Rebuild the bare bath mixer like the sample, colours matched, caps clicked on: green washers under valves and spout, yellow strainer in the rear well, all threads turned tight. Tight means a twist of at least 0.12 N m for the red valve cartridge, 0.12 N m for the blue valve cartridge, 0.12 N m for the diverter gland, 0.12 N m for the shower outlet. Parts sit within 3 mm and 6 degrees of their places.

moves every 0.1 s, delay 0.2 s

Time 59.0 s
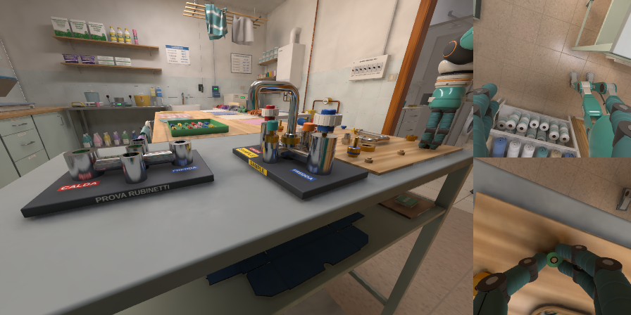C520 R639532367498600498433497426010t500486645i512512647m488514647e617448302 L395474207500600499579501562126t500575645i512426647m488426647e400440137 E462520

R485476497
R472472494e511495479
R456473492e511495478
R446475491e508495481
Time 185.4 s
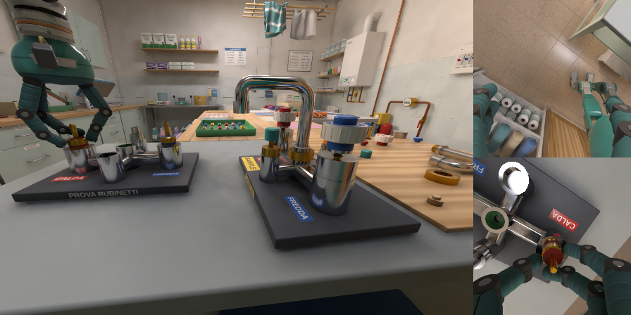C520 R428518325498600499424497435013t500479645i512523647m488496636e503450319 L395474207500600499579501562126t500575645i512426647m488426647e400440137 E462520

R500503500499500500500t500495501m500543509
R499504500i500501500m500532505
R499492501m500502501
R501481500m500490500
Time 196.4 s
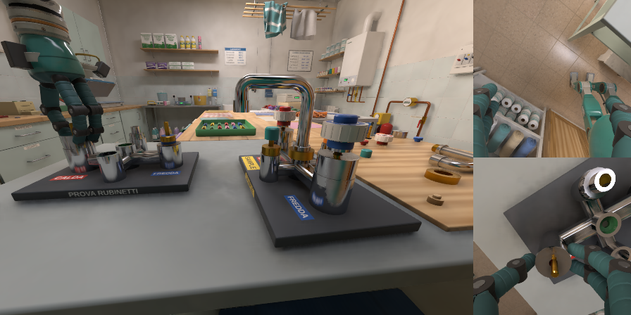C520 R428517325502600497594497465039t500472645i512527646m488528647e501454318 L395474207500600499579501562126t500575645i512426647m488426647e400440137 E462520

Rt500498500
R500493500i500501500
R500483499502500499500
R504470500
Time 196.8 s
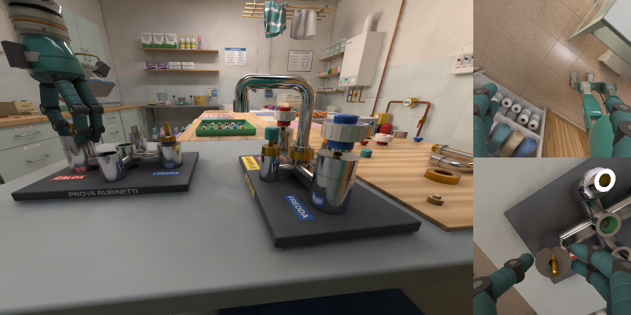C520 R428517325502600497594497465045t500469645i512530646m488531647e501454318 L395474207500600499579501562126t500575645i512426647m488426647e400440137 E462520

R511461501
R528464505
R547476508
R559487511
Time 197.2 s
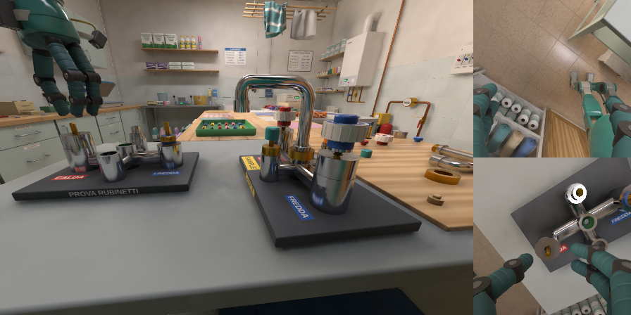C520 R431503325503600499594497465046t500468645i512530646m488531647e503447318 L395474207500600499579501562126t500575645i512426647m488426647e400440137 E462520

R563491511e561487523
R563493510e562489517
R562493510500501499500e562493512
R563495510500501499500e561496508
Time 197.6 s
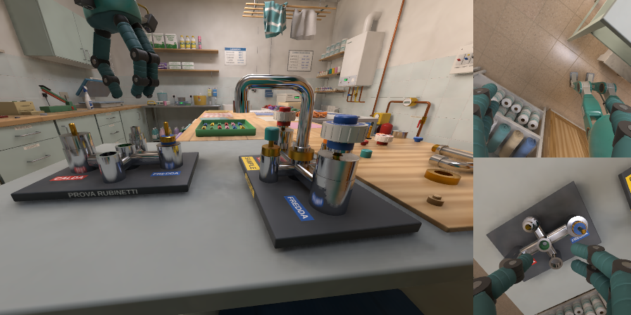C520 R457497330502600499594497465046t500468645i512531646m488531647e527440329 L395474207500600499579501562126t500575645i512426647m488426647e400440137 E462520

R563494511e563498502
R563493511e561499497
R563494510e559500492
R562493510
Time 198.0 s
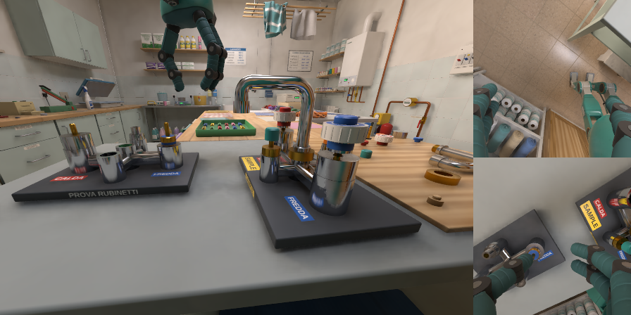C520 R485494334502600499593497464046t500468645i512531646m488531647e555438332 L395474207500600499579501562126t500575645i512426647m488426647e400439137 E462520

R562495510
R562497511500501499500
R563501511
R562504510
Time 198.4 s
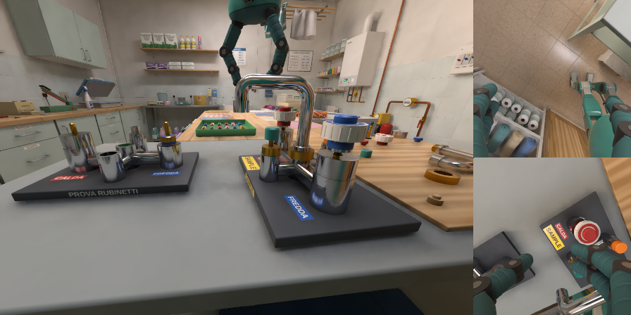C520 R512492339502600499593497464046t500468645i512531646m488531647e581439327 L395474207500600499579501562126t500575645i512426647m488426647e400440137 E462520

R562507510
R562508511
R563508511
R563508510500501499500
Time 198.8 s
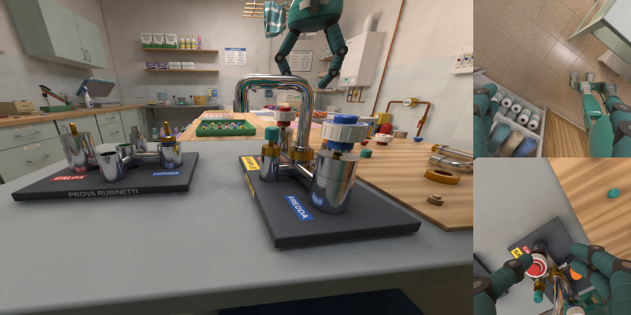C520 R540494343503600499593497463046t500468645i512531646m488531647e603443314 L395474207500600499579501562126t500575645i512426647m488426647e400440137 E462520

R562508510e528509466
R562508511e523510469
R562508511e519508471
R562509510e515505473
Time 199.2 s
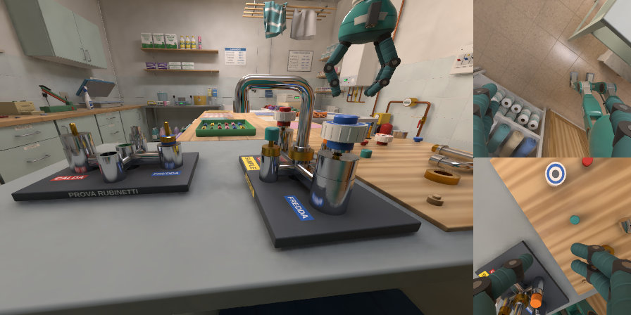C520 R567497348503600499593497463046t500468645i512531646m488531647e618446299 L395474207500600499579501562126t500575645i512426647m488426647e400440137 E462520

R562508510e512504477
R562508510501501499500e509504482
R562508511e506503486
R562509510e503502492
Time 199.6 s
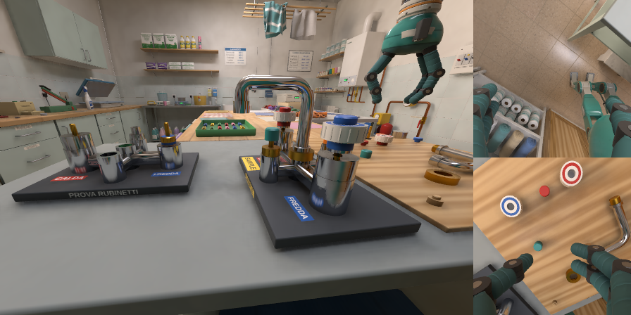C520 R595501352503600499593497462046t500468645i512531646m488531647e625449287 L395474207500600499579501562126t500575645i512426647m488426647e400440137 E462520

R562508510e501501498
R560508510e500501502
R557508509e498501507
R548506508500500499500e497502510
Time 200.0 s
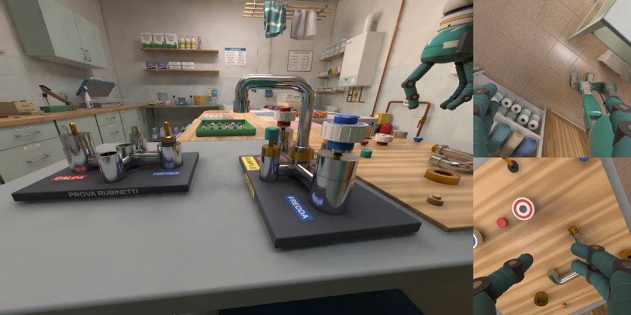C520 R622505357503600499592497461046t500468645i512531646m488531647e627450283 L395474207500600499579501562126t500575645i512426647m488426647e400440137 E462520

R537505507
R522503505
hold
hold
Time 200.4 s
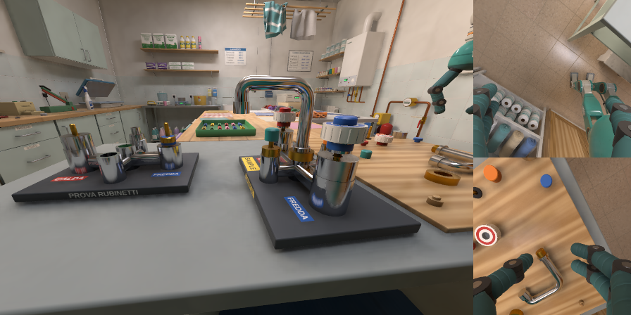C520 R641508360503600498592497461046t500468645i512531646m488531647e625451287 L395474207500600499579501562126t500575645i512426647m488426647e400440137 E462520

hold
R500500501
B499499502
R500500500 B495495513
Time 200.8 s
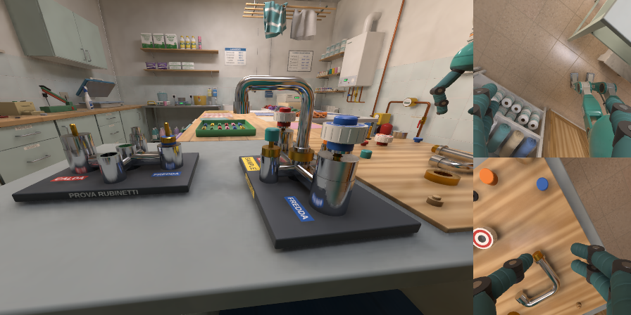C520 R642508360503600499592497461046t500468645i512531646m488531647e625451287 L395474207500600499579501562126t500575645i512426647m488426647e400440137 E462520

B489487530
B482478546
B477472557
B476470563
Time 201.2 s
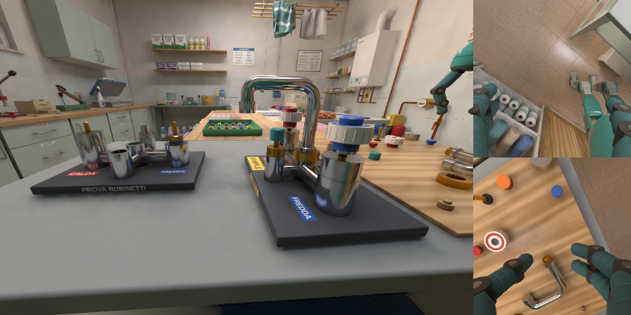C520 R642507360504600499592496461046t500468645i512531646m488531647e626451285 L395475207500600499579500562126t500575645i512426647m488426647e398440139 E462520

B477471562
B480474554
B485481540
B491489523
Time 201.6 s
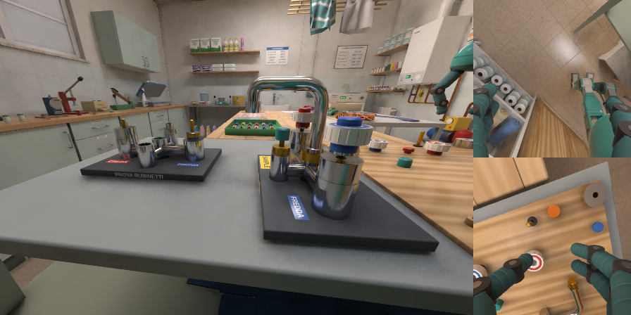C520 R642508360503600499592497461046t500468645i512531646m488531647e625451285 L395474207500600499579501562126t500575645i512426647m488426647e397440140 E462520

hold
hold
hold
hold
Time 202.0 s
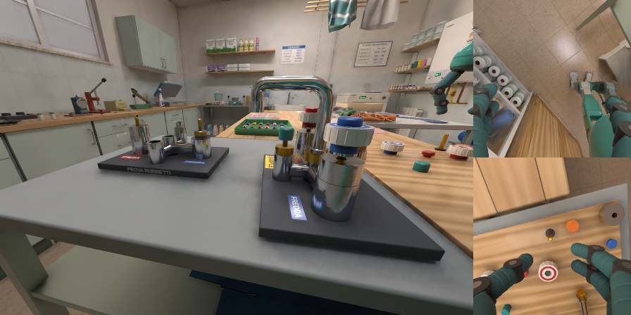C520 R642508360503600499592496461046t500468645i512531646m488531647e625451288 L395474207500600499579501562126t500575645i512426647m488426647e400440137 E462520

hold
hold
hold
hold
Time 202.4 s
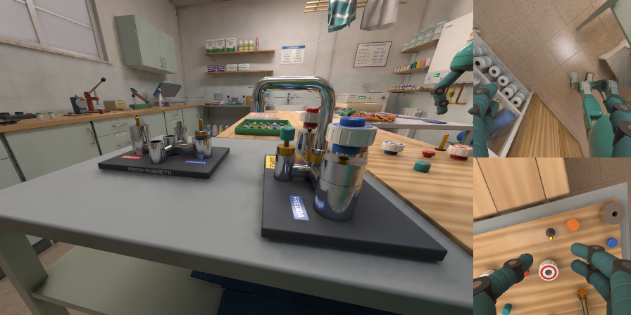C520 R642508360503600499592497461046t500468645i512531646m488531647e625451287 L395474207500600499579501562126t500575645i512426647m488426647e400440137 E462520

hold
hold
R500507500t500507500i500493500m500492500
R500514501t500512500i500488500m500488500
R501519501t500512500i500489500m500488500
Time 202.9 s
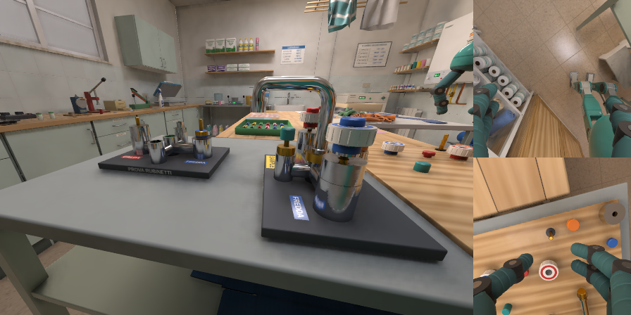C520 R642508360503600499592497461046t500468645i512531646m488531647e625451287 L395474207500600499579501562126t500575645i512426647m488426647e400440137 E462520

R501520501t500502500i500499500m500499500
R500513501t500505499i500496499m500496499
Rt500503500i500497500m500496500
Rt500504500i500496500
